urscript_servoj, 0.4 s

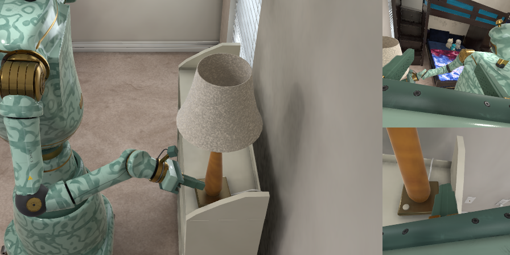R joints 2 34 -13 114 11 -51 -148, 520 -314 121, 90 -3 -44, 12 -94 31, 0. L joints 79 25 -14 93 -81 105 -54, 388 115 644, -32 -94 -7, -95 32 2, 110. Torso joints 374. Camera 407 -1314 1339, 6 71 -70, 100 -5 3
servoj([0.0265, 0.5946, -0.2310, 1.9954, 0.1925, -0.8948, -2.5823]) # right
rq_move(255) # right
servoj([1.3816, 0.4397, -0.2427, 1.6222, -1.4219, 1.8291, -0.9483]) # left
rq_move(0) # left
set_torso([0.374])

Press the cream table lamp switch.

servoj([0.1063, 0.8068, -0.3644, 2.0541, 0.6364, -0.9650, -2.6127]) # right
servoj([1.3850, 0.4393, -0.2431, 1.6207, -1.4221, 1.8296, -0.9471]) # left
